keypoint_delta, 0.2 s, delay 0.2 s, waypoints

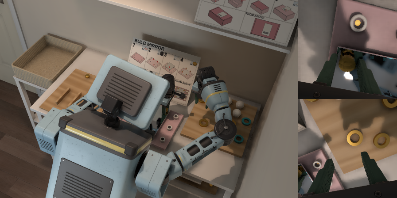R 308 1302 1169, 4 100 -2, 82 -5 -58, 50. L 125 1412 1222, 0 100 1, -46 1 -89, 37. Base. Camera 1470, 2 74 68, 100 -2 0

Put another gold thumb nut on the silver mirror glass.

R500500499500499502500499502 L497490501500499493505499504 B500500500
